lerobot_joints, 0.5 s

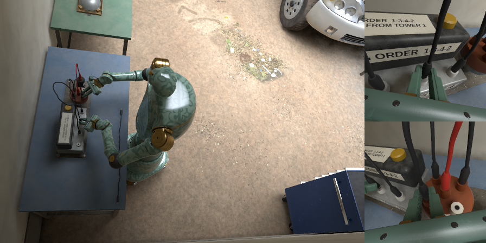R joints 4 24 -12 104 -153 51 147, 504 -212 171, 73 41 -54, 49 -87 1, 14. L joints 52 17 -96 86 3 -57 102, 502 -29 130, 76 -37 -53, -43 -90 1, 14. Torso joints 469. Base. Camera 326 744 1924, -26 -40 -88, -96 5 26
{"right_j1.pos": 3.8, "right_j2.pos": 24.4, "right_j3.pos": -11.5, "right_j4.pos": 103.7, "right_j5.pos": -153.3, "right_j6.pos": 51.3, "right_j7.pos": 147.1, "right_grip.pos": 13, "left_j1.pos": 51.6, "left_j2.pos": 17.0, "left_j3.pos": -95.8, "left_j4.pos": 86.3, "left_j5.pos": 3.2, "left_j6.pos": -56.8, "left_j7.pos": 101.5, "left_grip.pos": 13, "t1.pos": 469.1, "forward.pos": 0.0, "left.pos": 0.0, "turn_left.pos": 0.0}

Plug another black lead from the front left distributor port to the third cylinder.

{"right_j1.pos": 3.9, "right_j2.pos": 24.1, "right_j3.pos": -11.7, "right_j4.pos": 102.8, "right_j5.pos": -153.0, "right_j6.pos": 50.8, "right_j7.pos": 146.7, "right_grip.pos": 0, "left_j1.pos": 51.2, "left_j2.pos": 16.6, "left_j3.pos": -96.0, "left_j4.pos": 85.1, "left_j5.pos": 2.8, "left_j6.pos": -56.2, "left_j7.pos": 101.4, "left_grip.pos": 0, "t1.pos": 468.8, "forward.pos": -0.1, "left.pos": -0.1, "turn_left.pos": 0.0}
